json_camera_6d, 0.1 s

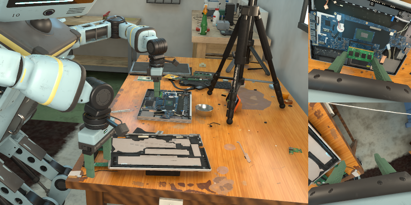R -150 168 857, -2 92 40, -35 36 -86, 79. L 15 -53 1446, 1 92 40, -10 39 -91, 68. Base. Camera 597, 3 -92 -40
{"right": {"position": [-0.150, 0.168, 0.857], "rotation": [0.935, 0.160, -0.316, -0.354, 0.363, -0.862], "gripper": 0.079}, "left": {"position": [0.015, -0.053, 1.446], "rotation": [0.995, 0.029, -0.096, -0.100, 0.395, -0.913], "gripper": 0.068}, "base": [0.000, 0.000, 0.000]}

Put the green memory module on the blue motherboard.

{"right": {"position": [-0.150, 0.168, 0.857], "rotation": [0.935, 0.160, -0.317, -0.354, 0.365, -0.861], "gripper": 0.079}, "left": {"position": [0.016, -0.034, 1.454], "rotation": [0.994, 0.019, -0.106, -0.104, 0.397, -0.912], "gripper": 0.059}, "base": [0.000, 0.000, 0.000]}
